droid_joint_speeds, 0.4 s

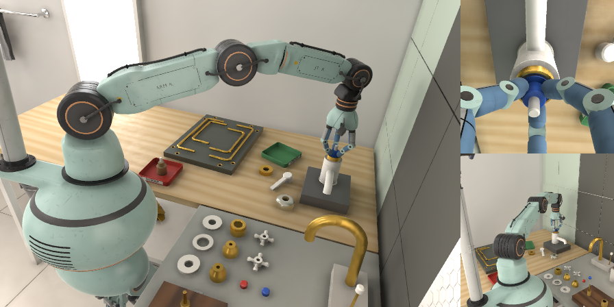R joints 61 65 35 5 77 -120, 332 -614 162, 0 0 -100, 52 85 0, 16, tips 0 -18 146, 12 7 146, -14 8 146. Torso joints 301. Base. Camera -609 -526 696, 81 22 -54, 29 -96 4

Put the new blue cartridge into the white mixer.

[0.00, -0.01, 0.01, 0.00, -0.01, -0.06, 0.85, 0.000, -0.041, 0.016, 0.046, 0.030, 0.023, -0.045, 0.028, 0.023, 0.000, 0.000, 0.000, 0.000]
